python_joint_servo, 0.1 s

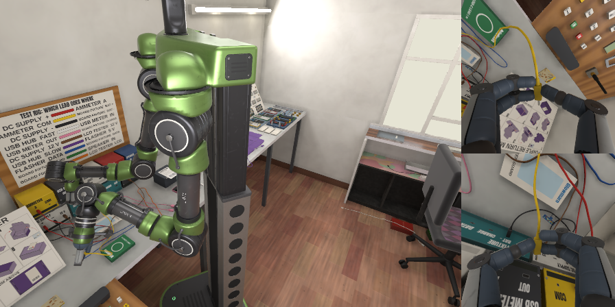R joints 10 9 90 -40 -105 -82, 494 -363 940, 4 -2 -100, 43 90 0, 5, tips 0 -12 127, 12 10 130, -12 9 130. L joints -37 -4 116 -42 -110 -74, 430 51 1012, 27 -13 -95, 21 97 -7, 6, tips 0 12 128, 12 -12 130, -12 -11 130. Torso joints 772. Base. Camera 193 762 1757, -35 -79 -50, -92 39 2
right.servo_j([0.170, 0.155, 1.570, -0.704, -1.824, -1.432])
right.gripper.move(0.005)
right.move_thumb(0.000, -0.012, 0.127)
right.move_index(0.012, 0.010, 0.130)
right.move_middle(-0.012, 0.009, 0.130)
left.servo_j([-0.653, -0.069, 2.023, -0.729, -1.912, -1.285])
left.gripper.move(0.006)
left.move_thumb(0.000, 0.012, 0.128)
left.move_index(0.012, -0.012, 0.130)
left.move_middle(-0.012, -0.011, 0.130)
torso.move(0.772)
base.move(0.000, 0.000, 0.000)

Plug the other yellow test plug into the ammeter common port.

right.servo_j([0.197, 0.205, 1.334, -0.638, -1.837, -1.063])
right.gripper.move(0.000)
right.move_thumb(0.000, -0.008, 0.125)
right.move_index(0.012, 0.006, 0.128)
right.move_middle(-0.012, 0.004, 0.127)
left.servo_j([-0.652, -0.069, 2.024, -0.726, -1.911, -1.287])
left.gripper.move(0.000)
left.move_thumb(0.000, 0.008, 0.126)
left.move_index(0.012, -0.008, 0.128)
left.move_middle(-0.012, -0.007, 0.128)
